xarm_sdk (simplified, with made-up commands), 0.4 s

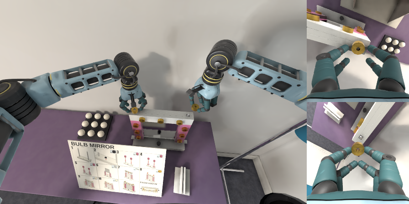R 443 -204 1119, 0 0 -100, 89 46 0, 24, tips 18 -20 130, 19 21 131, -19 8 127, -19 -8 127. L 487 70 1062, 0 0 -100, -18 98 0, 41, tips 18 29 131, 19 -28 131, -19 -29 131, -19 29 131. Base. Head -2 52. Camera 130 -4 1546, 61 -2 -79, -4 -100 0
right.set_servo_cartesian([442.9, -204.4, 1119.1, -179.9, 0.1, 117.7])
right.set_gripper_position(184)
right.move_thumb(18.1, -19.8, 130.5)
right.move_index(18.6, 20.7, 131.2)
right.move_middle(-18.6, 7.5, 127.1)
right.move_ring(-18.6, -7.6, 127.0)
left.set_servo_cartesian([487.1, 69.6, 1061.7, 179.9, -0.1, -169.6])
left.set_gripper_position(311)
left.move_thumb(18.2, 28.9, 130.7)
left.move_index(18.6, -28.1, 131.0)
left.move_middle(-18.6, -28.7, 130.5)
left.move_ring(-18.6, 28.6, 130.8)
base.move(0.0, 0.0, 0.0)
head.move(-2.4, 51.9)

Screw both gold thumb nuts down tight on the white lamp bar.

right.set_servo_cartesian([449.5, -185.3, 1119.6, -180.1, -0.3, 127.4])
right.set_gripper_position(70)
right.move_thumb(18.1, -11.1, 127.8)
right.move_index(18.6, 5.7, 126.2)
right.move_middle(-18.6, 6.6, 126.3)
right.move_ring(-18.6, -6.7, 126.2)
left.set_servo_cartesian([487.0, 69.9, 1061.7, 179.9, -0.1, -169.6])
left.move_thumb(18.2, 29.0, 130.7)
left.move_index(18.6, -28.2, 130.9)
left.move_middle(-18.6, -28.8, 130.4)
left.move_ring(-18.6, 28.7, 130.8)
